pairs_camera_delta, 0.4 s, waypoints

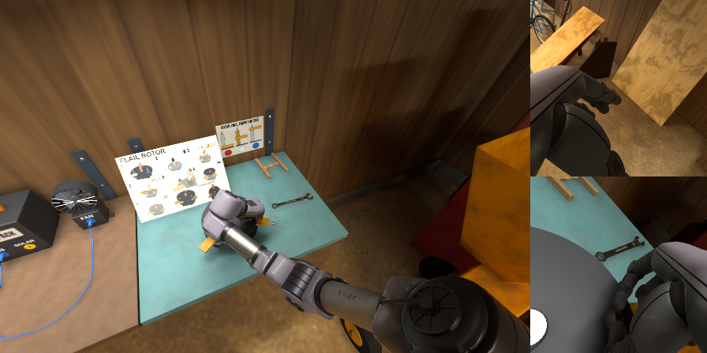R -57 162 870, -1 71 70, 72 -48 50, 5, tips 14 31 108, 22 57 109, 5 45 63, -12 43 56, -28 40 51. L -563 428 42, -82 39 42, 3 -71 71, 96, tips 15 12 123, 26 -105 124, 5 -106 125, -16 -106 122, -40 -102 103. Base. Head -58 45. Camera 854, 0 -71 -71

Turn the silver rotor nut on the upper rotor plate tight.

R: position x=+0 y=+1 z=+2 rotation rx=+0.2 ry=-5.6 rz=-6.5 grip=+3 thumb thumb_x=+1 thumb_y=-2 thumb_z=+0 index index_x=+0 index_y=+2 index_z=+0 middle middle_x=+0 middle_y=+0 middle_z=+0 ring ring_x=+0 ring_y=+0 ring_z=+0 little little_x=+0 little_y=-1 little_z=+1 | L: position x=+0 y=+0 z=+0 rotation rx=+0.0 ry=+0.1 rz=+0.0 thumb thumb_x=+0 thumb_y=+0 thumb_z=+0 index index_x=+0 index_y=+0 index_z=+0 middle middle_x=+0 middle_y=+0 middle_z=+0 | base forward=+0 left=+0 turn_left=+0.0
